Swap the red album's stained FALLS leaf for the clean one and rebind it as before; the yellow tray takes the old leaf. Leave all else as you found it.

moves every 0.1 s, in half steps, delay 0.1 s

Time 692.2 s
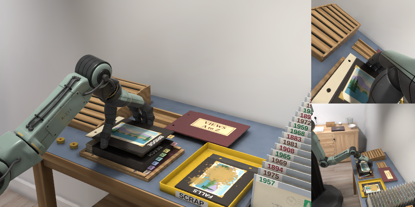C524 R479655534500600502555499584115t520473640i527638642m505638643r484638639e411636451

R557500466500494500500
R575500458501494502500
R584502452501494502500
R587500450500492500500
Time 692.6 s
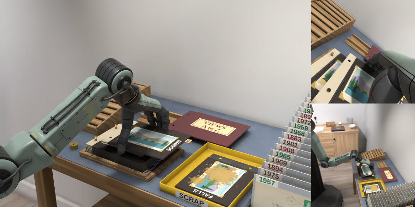C524 R495656525499600502550499586115t520473640i528638642m505638643r484638639e419634451

R587500450502492499500
R586500451502492499500
R586502451500492500500
R586506451501492502500
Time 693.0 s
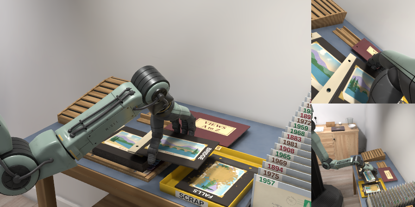C524 R514656514498600503544498590115t520473640i528638642m505638643r484638639e432630451

R584516452500494500500
R578522454500496500500
R566524462
R554524469501498497500
